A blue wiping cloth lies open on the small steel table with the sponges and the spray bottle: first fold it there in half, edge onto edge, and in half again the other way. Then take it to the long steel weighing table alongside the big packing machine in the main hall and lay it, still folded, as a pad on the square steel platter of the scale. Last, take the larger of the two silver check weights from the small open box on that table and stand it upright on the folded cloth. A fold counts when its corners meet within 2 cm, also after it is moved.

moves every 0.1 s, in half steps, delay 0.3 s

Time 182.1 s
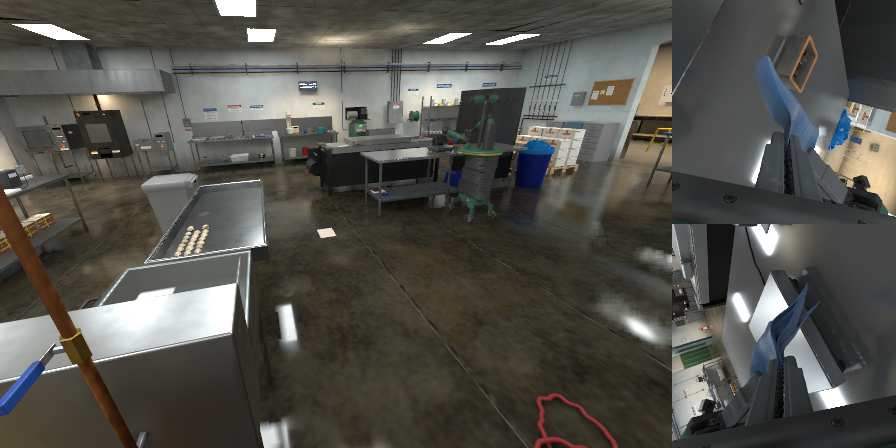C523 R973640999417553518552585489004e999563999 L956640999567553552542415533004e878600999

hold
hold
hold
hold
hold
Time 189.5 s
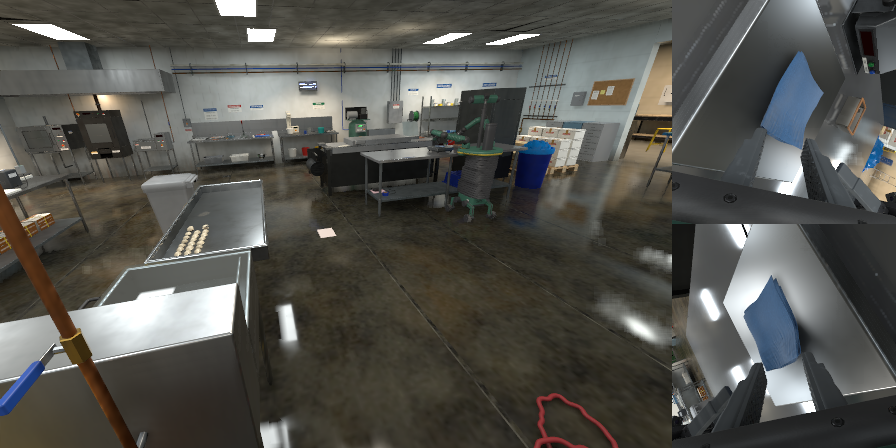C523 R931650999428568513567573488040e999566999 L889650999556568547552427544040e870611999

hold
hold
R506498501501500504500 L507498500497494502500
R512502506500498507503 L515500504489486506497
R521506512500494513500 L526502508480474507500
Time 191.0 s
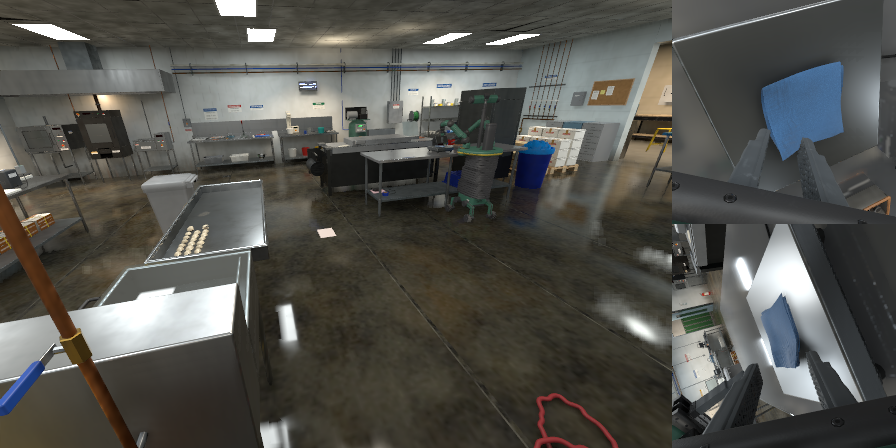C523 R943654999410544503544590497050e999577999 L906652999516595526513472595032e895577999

R503524508502492519500 L554528515471462512500
R502518506502492516500 L543522510478470507500
R501512502501496512500 L529514506485480504500
R502504499501498504500 L513504500494490502500
L505498496498496501500
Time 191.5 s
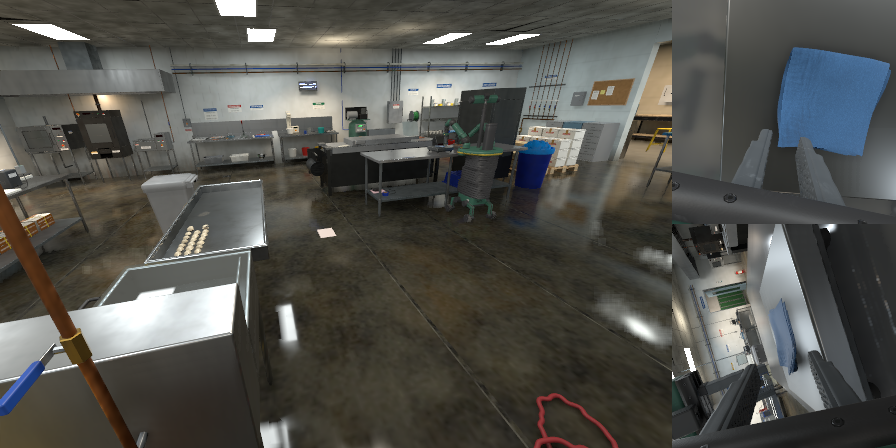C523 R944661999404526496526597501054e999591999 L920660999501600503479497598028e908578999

hold
hold
hold
hold
R499498498
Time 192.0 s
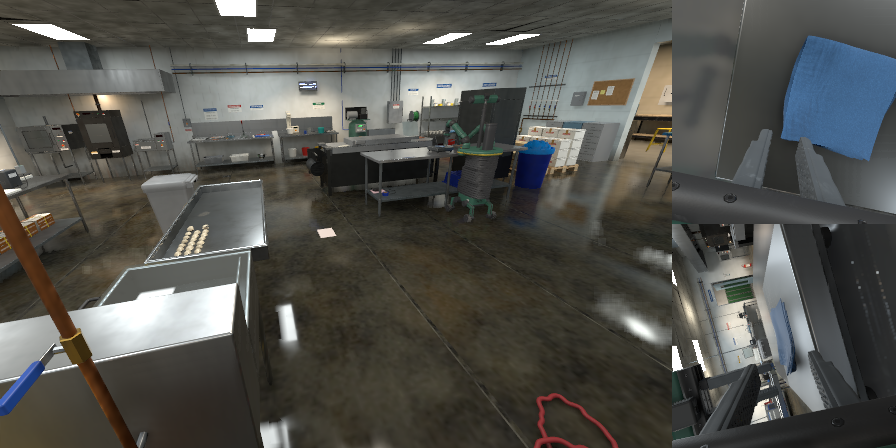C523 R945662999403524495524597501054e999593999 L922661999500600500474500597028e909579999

L499498498
L499498498
hold
R500496497
hold
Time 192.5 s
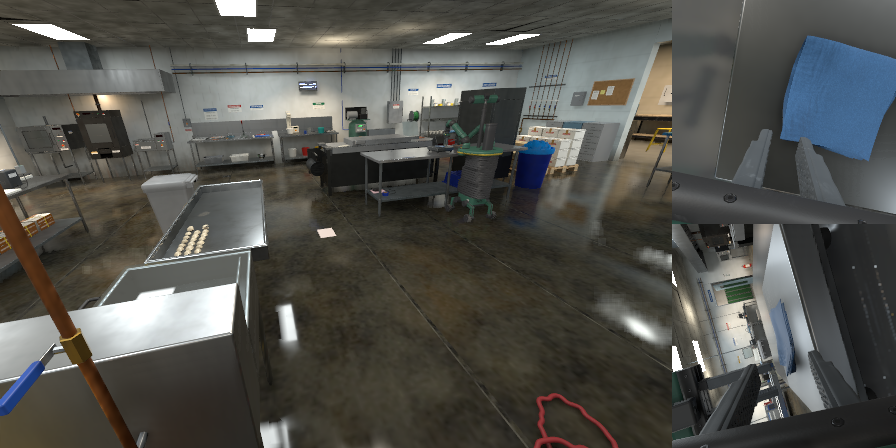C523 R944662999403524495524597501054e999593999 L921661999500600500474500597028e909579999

L495498494507500502500
L483504490516500505500
L474508485526500508497
L468508484532500509500e496464431
L471512484529500506500
L478522491521500504500
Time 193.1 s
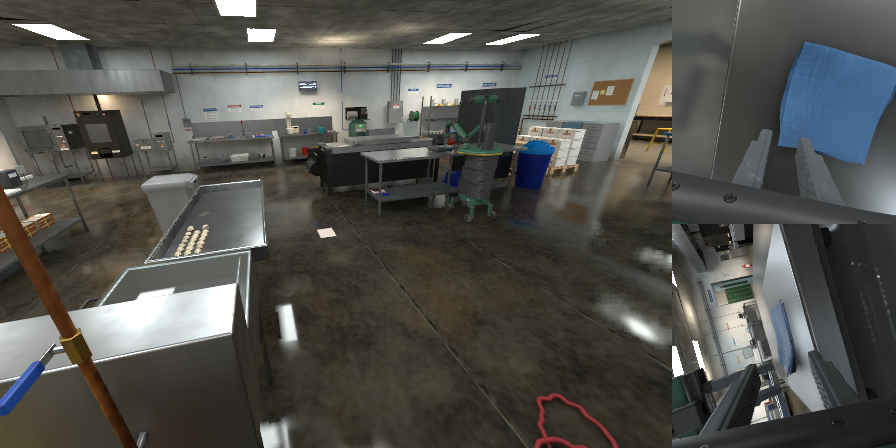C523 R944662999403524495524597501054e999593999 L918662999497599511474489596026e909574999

L484526499512500503500
L489522506507500502500
L493514510
L496506511
L497504510497500500500
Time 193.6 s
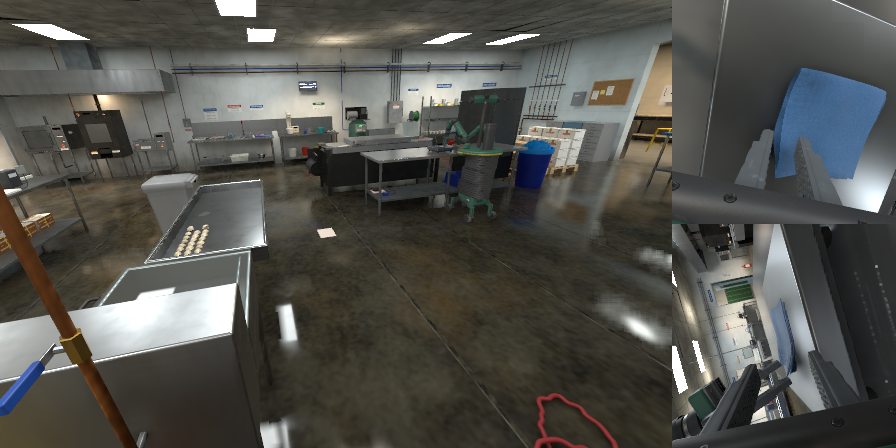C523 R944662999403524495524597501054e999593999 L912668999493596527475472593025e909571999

L499506506492500499500
L500506500485500496500
L502504499481500494500
L502504499478500494500
L502502499478500494500
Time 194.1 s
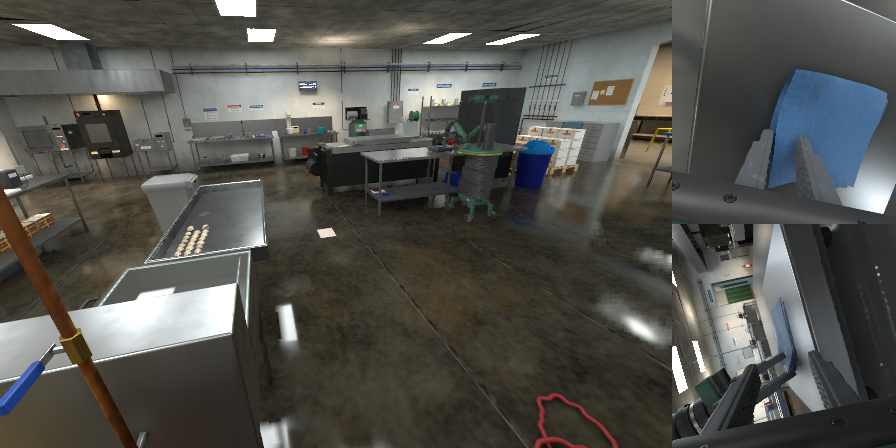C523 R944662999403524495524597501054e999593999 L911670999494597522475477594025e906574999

L500502497485500496500
L500500497
hold
L502496499500500500500
hold
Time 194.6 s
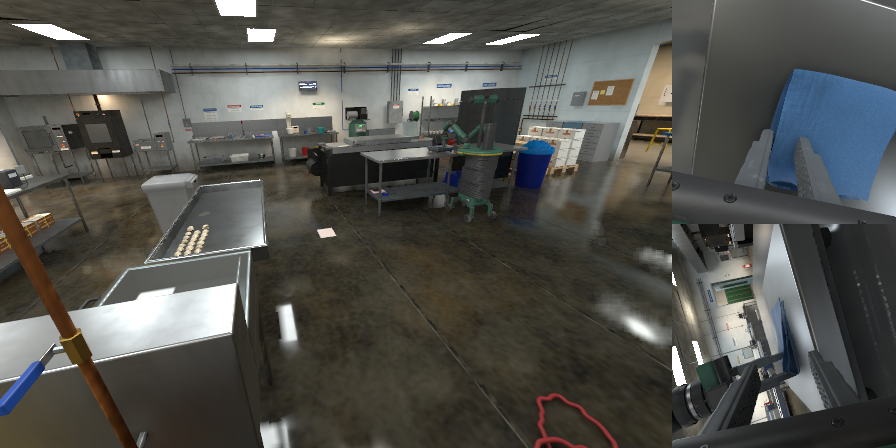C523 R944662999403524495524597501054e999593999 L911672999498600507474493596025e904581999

L502498499
L500496497500500500497
L502496496
L502498496503500500496
L502498493
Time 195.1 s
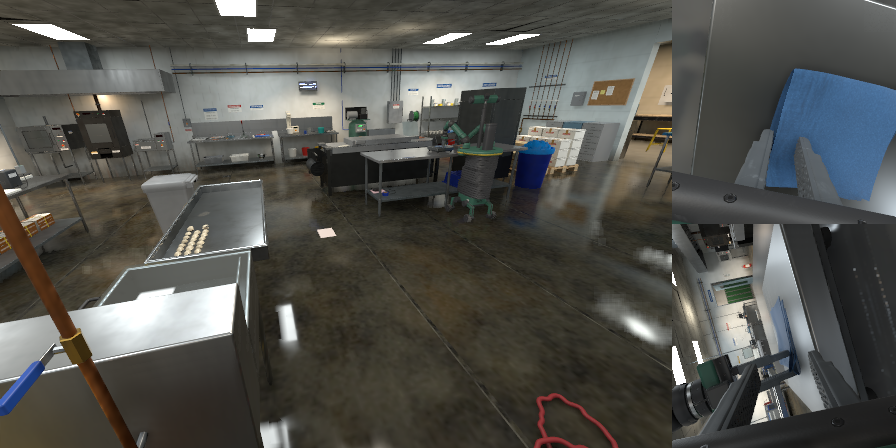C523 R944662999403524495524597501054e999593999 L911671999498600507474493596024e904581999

L502496493503500500497
L501496494503500500500
L501498494503500500497
hold
L502496496501500502500
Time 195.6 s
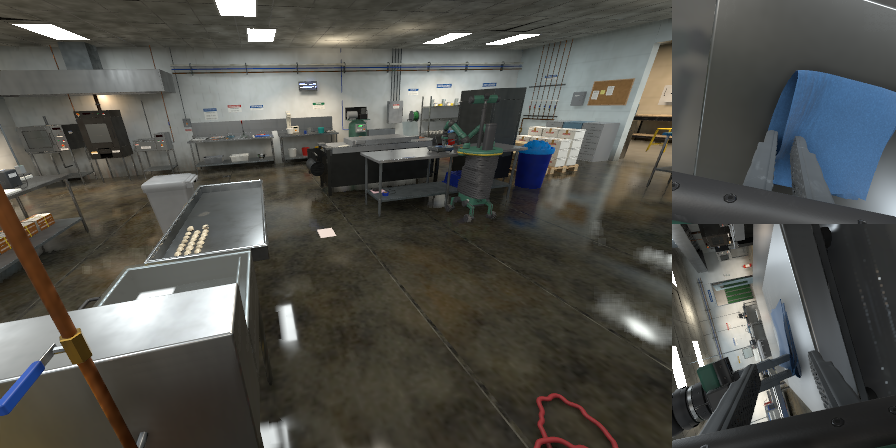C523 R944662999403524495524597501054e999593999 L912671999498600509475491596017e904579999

hold
hold
hold
L502498499514500505500
L502496499526500508503
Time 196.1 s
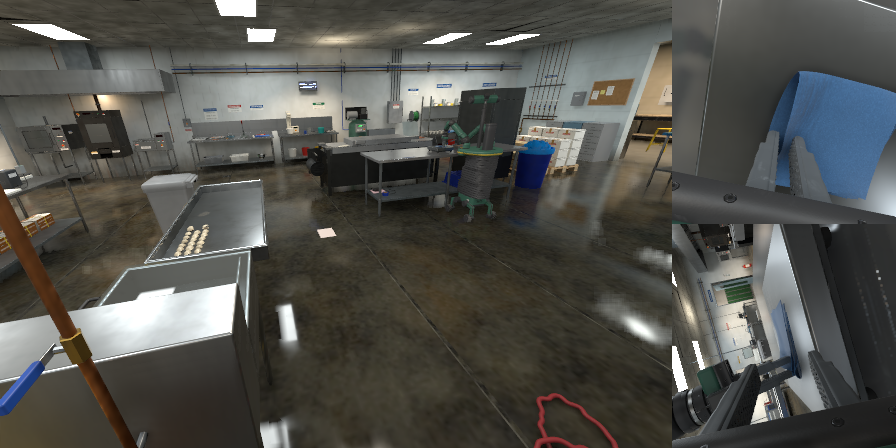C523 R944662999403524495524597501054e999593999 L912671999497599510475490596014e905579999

L502494496530500507500
L502496496526500505505
L500498500
L500500503503500500504
L499502506497500500500
